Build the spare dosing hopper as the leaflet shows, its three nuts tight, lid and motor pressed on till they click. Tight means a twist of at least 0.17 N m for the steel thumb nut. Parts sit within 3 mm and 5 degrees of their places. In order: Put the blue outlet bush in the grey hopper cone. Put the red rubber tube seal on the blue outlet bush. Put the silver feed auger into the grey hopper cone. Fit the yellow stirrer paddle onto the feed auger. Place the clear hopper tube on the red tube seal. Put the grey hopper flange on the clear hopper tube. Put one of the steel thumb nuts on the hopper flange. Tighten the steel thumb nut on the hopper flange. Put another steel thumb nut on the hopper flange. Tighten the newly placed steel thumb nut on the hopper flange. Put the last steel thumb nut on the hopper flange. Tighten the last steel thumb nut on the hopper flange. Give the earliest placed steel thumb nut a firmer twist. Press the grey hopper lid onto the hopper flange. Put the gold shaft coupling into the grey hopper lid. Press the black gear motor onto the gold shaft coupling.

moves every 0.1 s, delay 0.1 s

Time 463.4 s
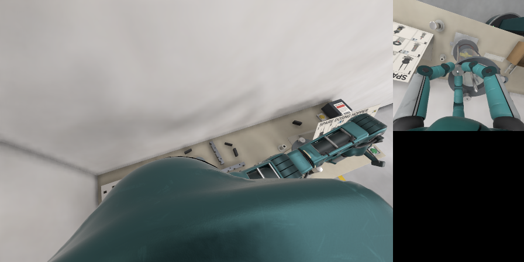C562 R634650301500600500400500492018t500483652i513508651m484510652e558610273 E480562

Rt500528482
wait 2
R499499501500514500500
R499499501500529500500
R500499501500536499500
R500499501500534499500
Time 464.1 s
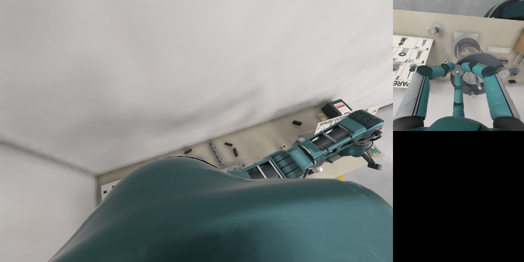C562 R634650301500600500402500518017t500483651i513508651m484509651e559609275 E480562

R500499501500522500500
hold
hold
hold
R500499501500521500500
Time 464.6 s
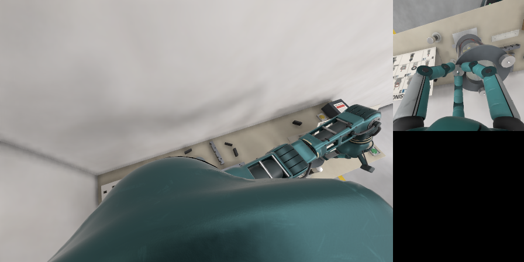C562 R634650301500600500409500542017t500483651i513508652m484509651e560604279 E480562

R500499501500540500500
R500499500499535499500
R502499501499517499500i468482473m535479471
Ri470483474m535479471
hold
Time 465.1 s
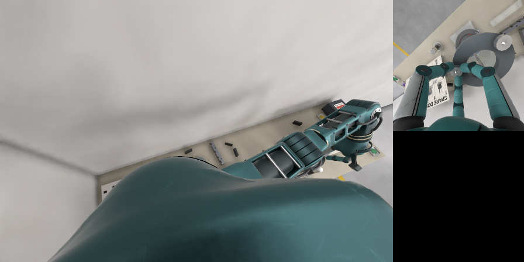C562 R634650301499600500433500574017t500481652i511506651m484509651e565594282 E480562

R502501499500500500500i470483475m533479472
Rm533479473
Ri471483476m533479472
Rm533478472
Rm533478472
R501501500500500500500m533478472
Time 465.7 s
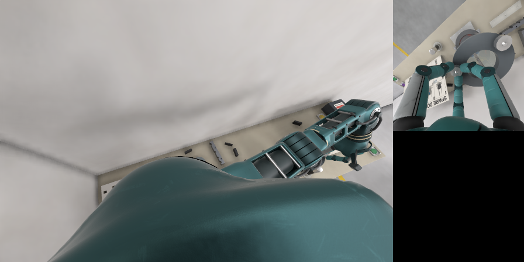C562 R633650301499600499432500573017t500481652i511506651m484509651e564594283 E480562

Rm533478472
Rm533478472
Rt499531481m532477472
Rt500520490i481489487m521485485
Rt500503498i496498498m504497498
Rt500499500i501500500m499500500
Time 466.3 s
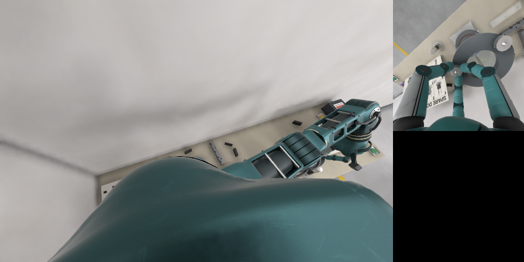C562 R633650302499600499431500573017t500480652i511506651m484509651e564595283 E480562

Rt500499500i501501500m499501500
Rt500499500i501501500m499501500
Rt500498500i501501500m499501500
Rt500495500i507504500m496502500
Rt500496500i510506500m495503500
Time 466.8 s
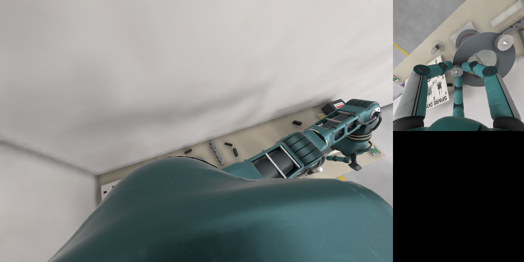C562 R633651301499600499432500573024t500477652i514508652m481511652e564594283 E480562

Ri508505501m496502501
Ri504502501m499501501
R500499500
R502499500500502500500
R502498499501503499500
